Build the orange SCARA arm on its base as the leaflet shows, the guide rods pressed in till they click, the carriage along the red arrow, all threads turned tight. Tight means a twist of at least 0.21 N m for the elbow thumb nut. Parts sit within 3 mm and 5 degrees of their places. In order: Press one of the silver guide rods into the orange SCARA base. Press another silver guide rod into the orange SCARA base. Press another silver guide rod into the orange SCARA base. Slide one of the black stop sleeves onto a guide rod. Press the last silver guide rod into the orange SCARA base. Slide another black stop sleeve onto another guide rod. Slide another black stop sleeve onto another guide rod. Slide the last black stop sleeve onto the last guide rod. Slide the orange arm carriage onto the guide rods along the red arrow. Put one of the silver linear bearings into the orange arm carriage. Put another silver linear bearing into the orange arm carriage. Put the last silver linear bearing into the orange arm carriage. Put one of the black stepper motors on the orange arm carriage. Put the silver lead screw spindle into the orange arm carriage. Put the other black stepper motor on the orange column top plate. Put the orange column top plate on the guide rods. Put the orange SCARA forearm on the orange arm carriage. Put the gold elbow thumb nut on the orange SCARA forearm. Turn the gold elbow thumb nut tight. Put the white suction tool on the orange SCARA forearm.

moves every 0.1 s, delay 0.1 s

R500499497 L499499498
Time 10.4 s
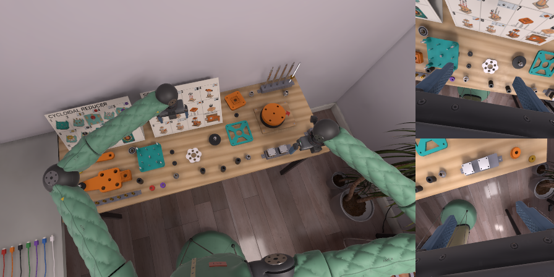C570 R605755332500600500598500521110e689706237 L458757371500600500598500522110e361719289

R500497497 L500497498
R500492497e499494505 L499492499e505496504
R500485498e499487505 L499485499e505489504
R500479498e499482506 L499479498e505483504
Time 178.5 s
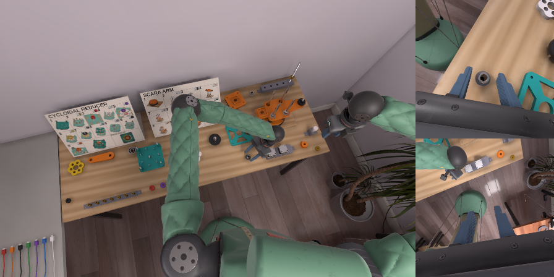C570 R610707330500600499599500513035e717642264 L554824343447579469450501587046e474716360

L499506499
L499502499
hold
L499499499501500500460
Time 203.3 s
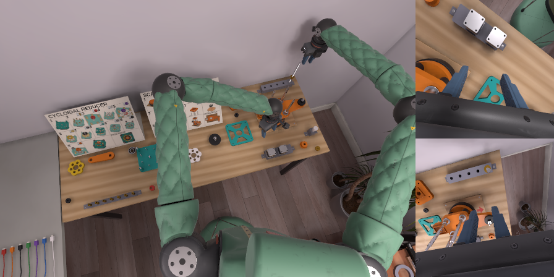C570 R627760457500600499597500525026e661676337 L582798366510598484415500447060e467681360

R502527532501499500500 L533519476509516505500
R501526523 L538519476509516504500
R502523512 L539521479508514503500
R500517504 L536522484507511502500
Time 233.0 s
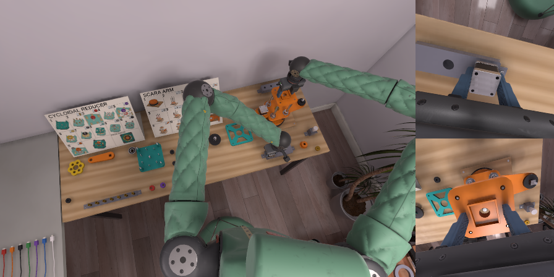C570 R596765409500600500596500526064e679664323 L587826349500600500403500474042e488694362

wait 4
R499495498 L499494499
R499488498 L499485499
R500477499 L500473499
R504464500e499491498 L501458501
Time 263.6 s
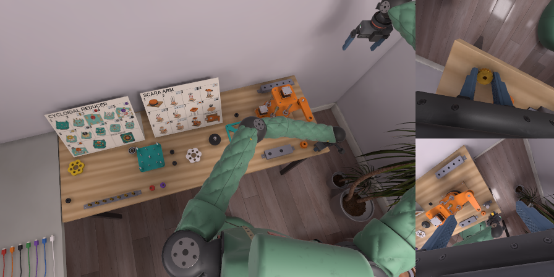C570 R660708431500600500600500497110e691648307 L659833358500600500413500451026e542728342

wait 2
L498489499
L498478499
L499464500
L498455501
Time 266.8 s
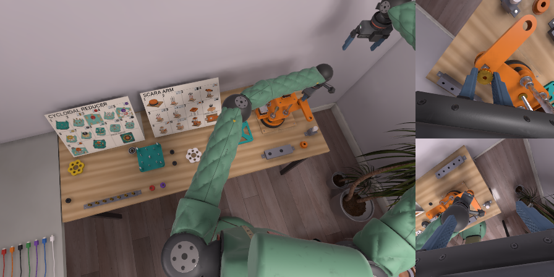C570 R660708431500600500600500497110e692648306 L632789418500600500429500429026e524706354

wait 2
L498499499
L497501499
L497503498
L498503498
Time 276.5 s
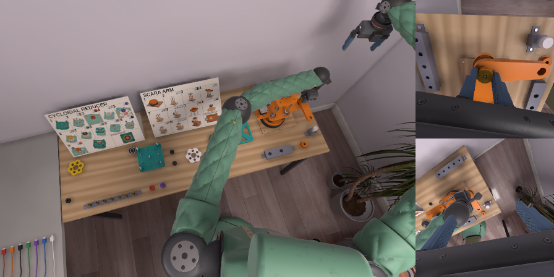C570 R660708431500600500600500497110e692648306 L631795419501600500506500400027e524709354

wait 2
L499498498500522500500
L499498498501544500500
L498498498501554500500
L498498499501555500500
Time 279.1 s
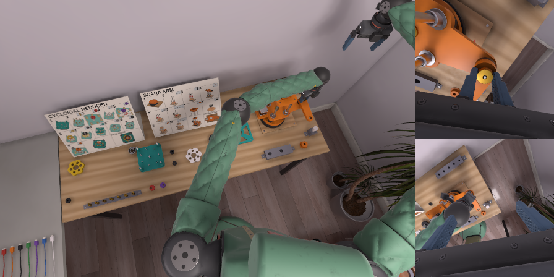C570 R660708431500600500600500497110e692648306 L632795418501600499594499534027e523711354

L497498500501554500500
L497498499501555500500
L497498499501555500500
L497498499500550500500
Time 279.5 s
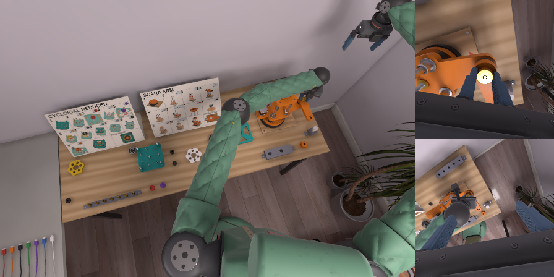C570 R660708431500600500600500497110e692648306 L632795418501600500590499457027e523712354

L497498499500532500500
L498498499500513500500
hold
hold
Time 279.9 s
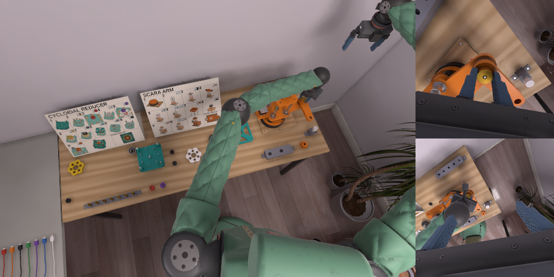C570 R660708431500600500600500497110e692648306 L632795418500600500574499433027e524712353

hold
hold
L498497499500500500511
hold
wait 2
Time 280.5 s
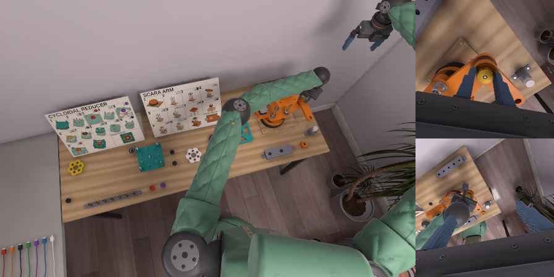C570 R660708431500600500600500497110e692648306 L631795419500600499574499433038e524712353

L498498498500491500500
L499499498500471500500
L499499498500454501500
L499498498500447501500
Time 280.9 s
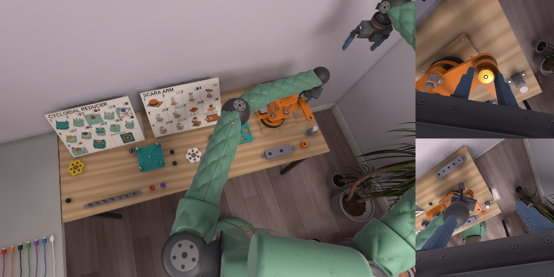C570 R660708431500600500600500497110e692648306 L631795418500600499596500473038e524712353

L499497499500447500500
L498498499500445500500
L498498499500446500500
L498498498500446500500
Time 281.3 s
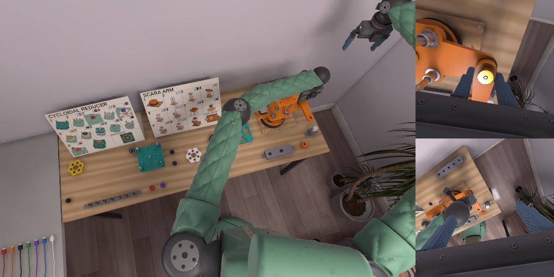C570 R660708431500600500600500497110e692648306 L631795418500600499591501541038e524712353

L499498498500446500500
L499498498500446500500
L499498499500445501500
L498498499500446501500e519504492
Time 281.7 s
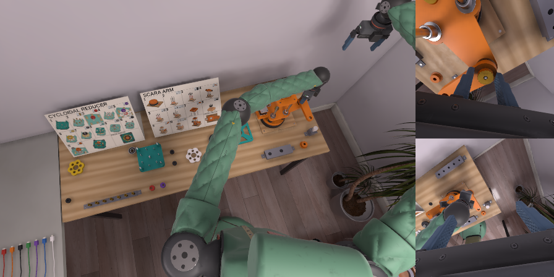C570 R660708431500600500600500497110e692648306 L631795418500600499536501593038e524712353

L499498498500446500500
L499497498500445500500
L498498498500446500500
L498498499500446500500
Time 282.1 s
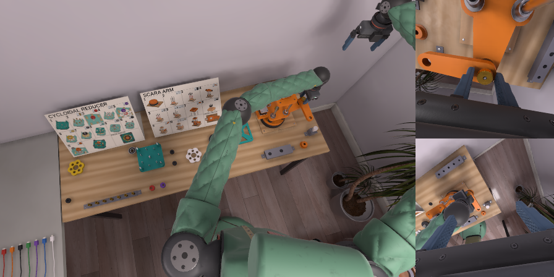C570 R660708431500600500600500497110e692648306 L631795418500600499459501591038e524710353

L499498499500446500500
L499498499500446500500
L499498498500445500500
L498498499500446500500
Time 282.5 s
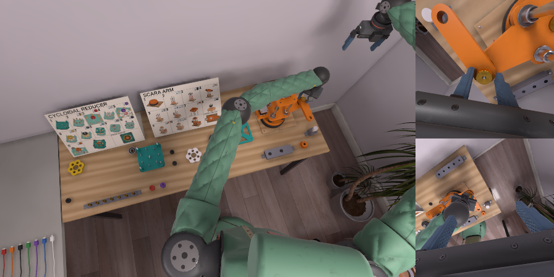C570 R660708431500600500600500497110e692648306 L631795418501600499406501535038e524710354

L499498499500447501500
L499498499499446501500
L499498498500446500500
L498498499500445500500
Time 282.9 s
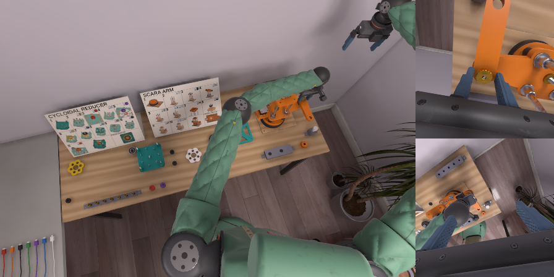C570 R660708431500600500600500497110e692648306 L631795418501600499409501459038e524710354

L498497499500446500500
L499497498500445500500
L499498498500446500500
L499498498499446500500
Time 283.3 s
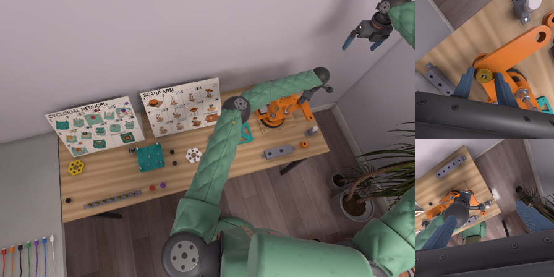C570 R660708431500600500600500497110e692648306 L631795418501600500474500403038e524709354

L498498499499455500500
L498498499500475500500
hold
L499498498500499500500
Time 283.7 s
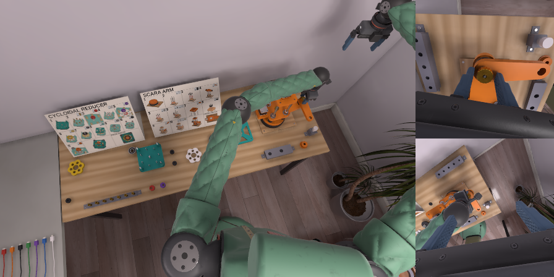C570 R660708431500600500600500497110e692648306 L631795418501600500507500400038e524709354

L499498498500500500485
hold
hold
hold
hold
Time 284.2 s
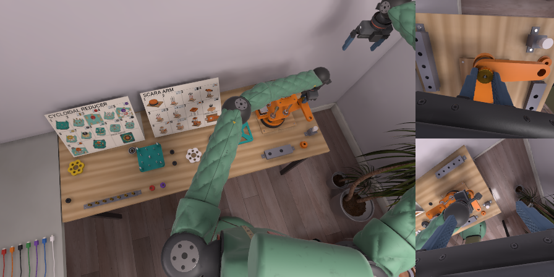C570 R660708431500600500600500497110e692648306 L631795418501600500507500400027e524709354

hold
L498497499500500500496
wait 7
L498497499500522500500
L498497499501544500500
L498497499501554500500
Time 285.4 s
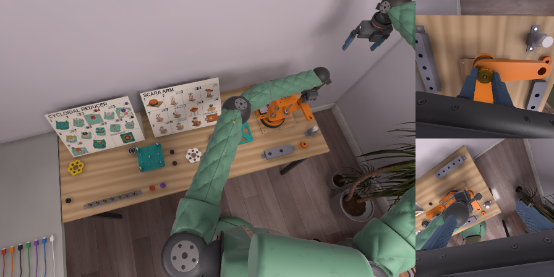C570 R660708431500600500600500497110e692648306 L631795418501600500486500401027e524709354

L498497498501553500500
L498497498501554500500
L498497499501555500500
L498498499501554500500
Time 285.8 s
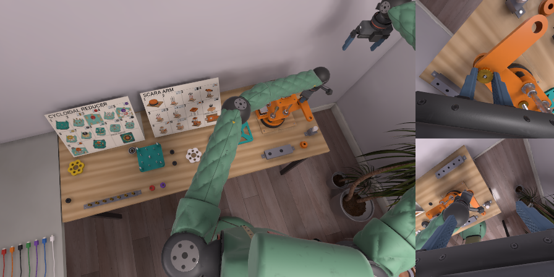C570 R660708431500600500600500497110e692648306 L632794418501600500420501440027e524710354

L498498498501553500500
L497498498501554499500
L497498498501555499500
L497498498501554500500
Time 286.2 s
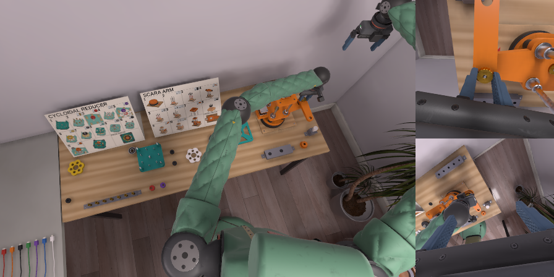C570 R660708431500600500600500497110e692648306 L632794418502600500401502513027e523710354

L497498498500555500500
L497498498500554500500
L496498498501553500500
L496498498501553500500
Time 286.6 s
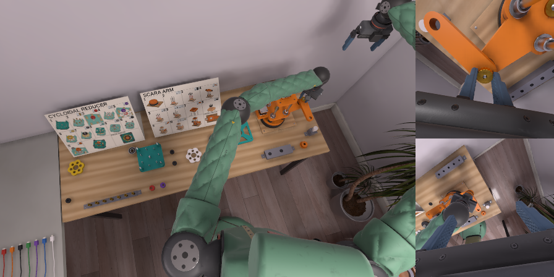C570 R660708431500600500600500497110e692648306 L632794418502600500440501580027e523711354

L496498499500554501500
L496498499500555501500
L496498499501553500500
L496498499501553500500
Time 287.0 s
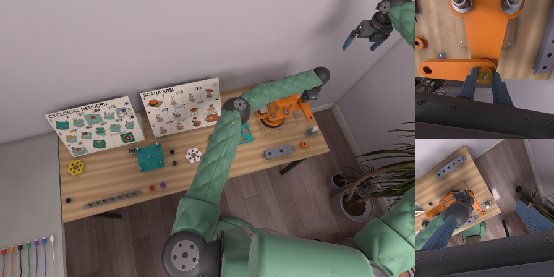C570 R660708431500600500600500497110e692648306 L632794418501600499514500599027e523711354

L496498499501554500500
L496498499501555501500
L496498499501554501500
L496498499501554500500
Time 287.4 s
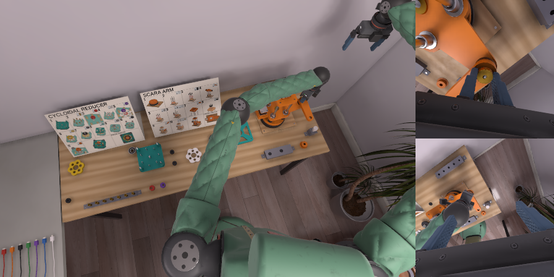C570 R660708431500600500600500497110e692648306 L632794418501600499580499560027e523711354

L496498500501554500500
L496499500501555500500
L497499499501554500500
L497498499501553500500
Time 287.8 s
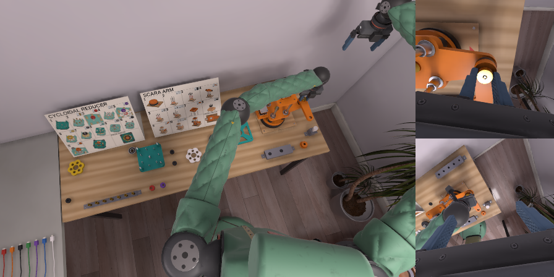C570 R660708431500600500600500497110e692648306 L632794418501600500599499485027e523711354

L497498499501550500500
L497498499500532500500
hold
hold
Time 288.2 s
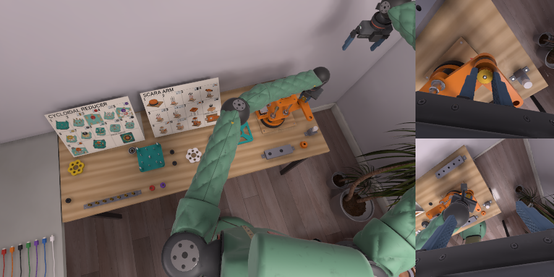C570 R660708431500600500600500497110e692648306 L631794418501600499575499433027e523712354

hold
L497498499500500501511
hold
hold
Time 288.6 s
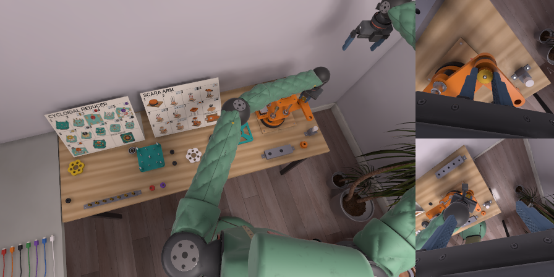C570 R660708431500600500600500497110e692648306 L631794418500600499574499433030e523712353

hold
hold
hold
L500498498500488500500
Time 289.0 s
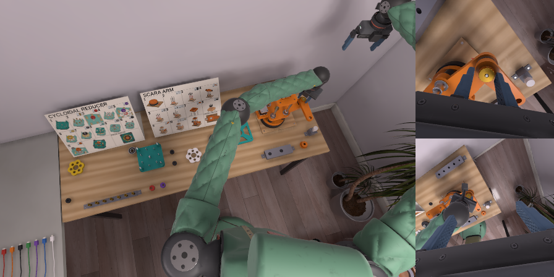C570 R659708431500600500600500497110e692648306 L631794418500600499574500433038e523712353

L499498499500467500500
L499498499500452500500
L498498499500447500500
L498498498500446500500
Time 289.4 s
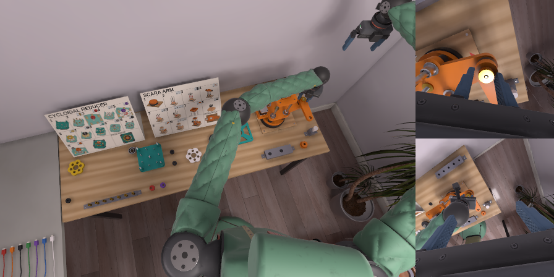C570 R660708431500600500600500497110e692648306 L631794418500600499599500486038e524712353

L498498498500445500500
L499498498499445500500
L499498499499446500500
L499498499500446500500
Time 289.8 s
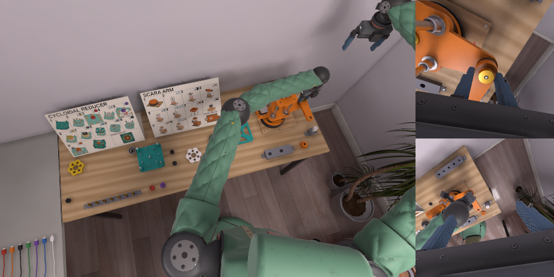C570 R659708431500600500600500497110e692648306 L631794418501600498579500561038e524712353

L499498498500446501500
L498498498499445500500e517504494
L499498499499447500500
L498497499500446500500
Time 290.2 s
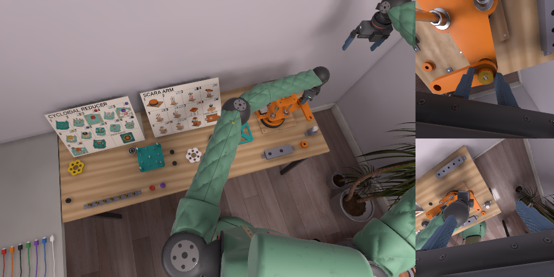C570 R660708431500600500600500497110e692648306 L631794419501600498513502599038e524710354

L499498498500447501500
L498498499500445501500
L499498498500445500500
L499498499500446500500
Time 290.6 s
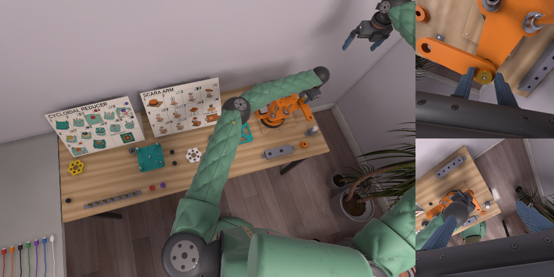C570 R660708431500600500600500497110e692648306 L631794418501600499439501579038e523710354

L499498499499446500500
L499498498499446500500
L498498498500447500500
L498497499500445501500
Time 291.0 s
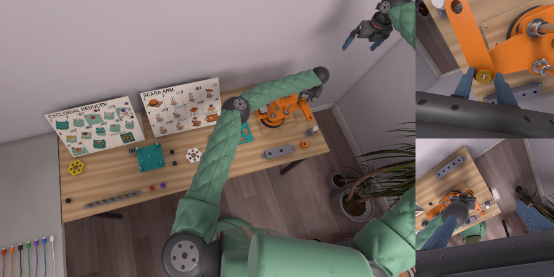C570 R660708431500600500600500497110e692648306 L631794418502600499401502513038e523709354

L498497499499445501500
L499498499499447500500
L499498499500447500500
L499498498500446500500
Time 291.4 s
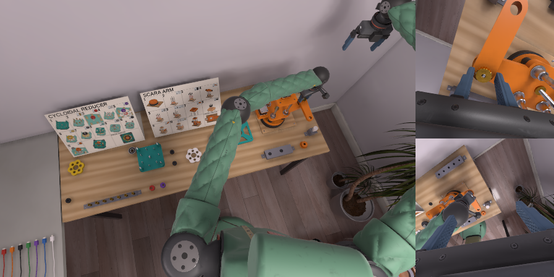C570 R660708431500600500600500497110e692648306 L631794419502600500420501440038e523709354

L498498498500445501500
L498498499499446501500
L499498499499446500500
L499498498500457500500
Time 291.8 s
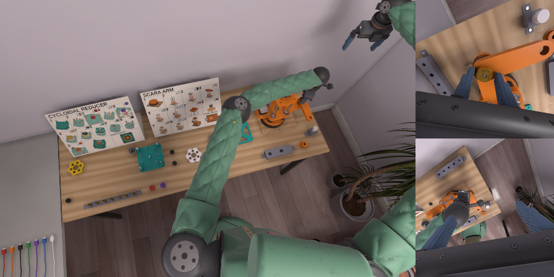C570 R660708431500600500600500497110e692648306 L631794419501600500487500401038e524708354

L498498498500478500500
hold
hold
L499498499500501500485
hold
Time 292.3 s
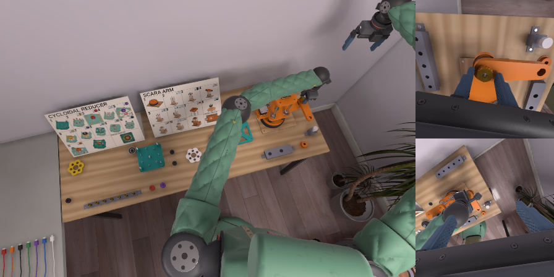C570 R660708431500600500600500497110e692648306 L631794418501600500506500400038e524708354

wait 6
L499499498
hold
hold
L499499498501521500500
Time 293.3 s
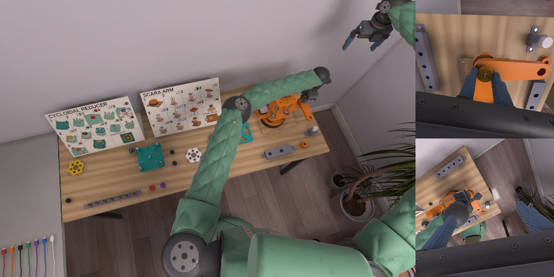C570 R659708431500600500600500497110e692648306 L631794418501600500506500400027e524708354

L499499498501543500500
L499499498500553500500
L499499498500555499500
L498499498500554499500
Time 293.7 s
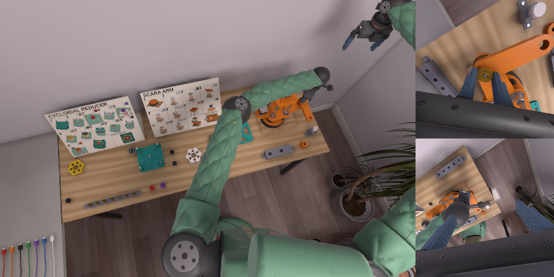C570 R660708431500600500600500497110e692648306 L632794418501600499440500420027e524709354

L498499499501553500500
L498499499501554500500
L498499498501555500500
L497499498500555500500
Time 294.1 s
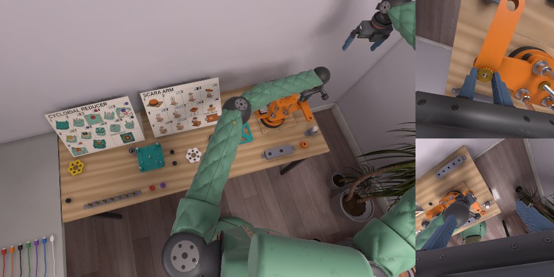C570 R660708431500600500600500497110e692648306 L632794418501600500401501485027e524710354

L497499498500554500500
L496499498500554500500
L496499498500554500500
L495499498500555500500
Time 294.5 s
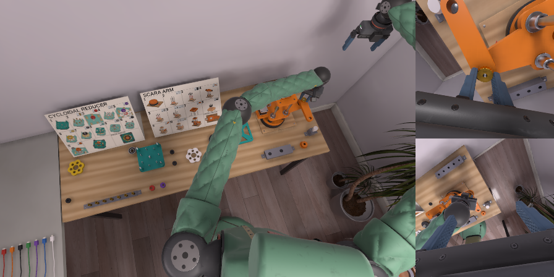C570 R660708431500600500600500497110e692648306 L632794418501600499419501559027e524710354

L495499499500555500500
L495499499501555500500
L497499499501554500500
L498498499500553500500
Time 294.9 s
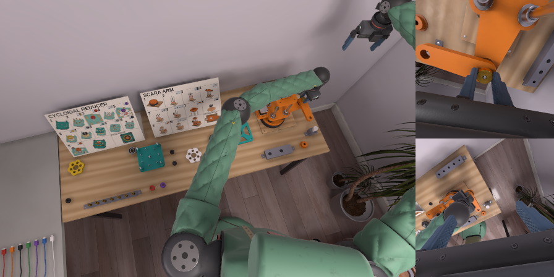C570 R659707431500600500600500497110e692648306 L631794418501600500486500599027e523711354

L498498499500553500500
L498498499500554500500
L498498499501551500500
L498498499501540500500
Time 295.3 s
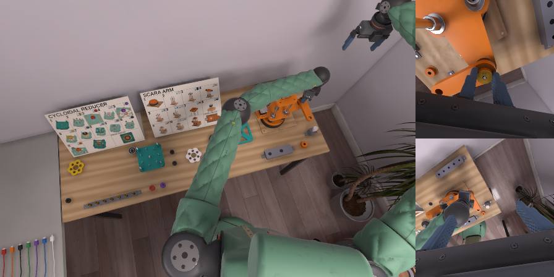C570 R660708431500600500600500497110e692648306 L632795418500600499558500581027e524711353

L497498499500526500500
L497498498500519500500
L498498498500518500500
L498498498501518500500
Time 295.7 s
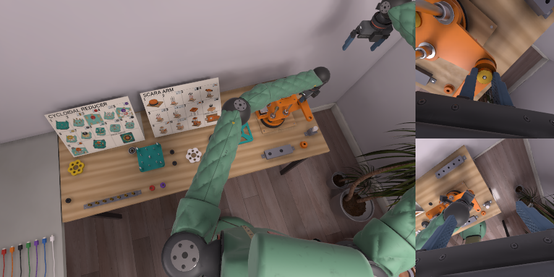C570 R660708431500600500600500497110e692648306 L632795418500600499582500557027e524711353

L498498498501520500500
L497498499500532500500
L497498499500545500500
L497498499501552500500
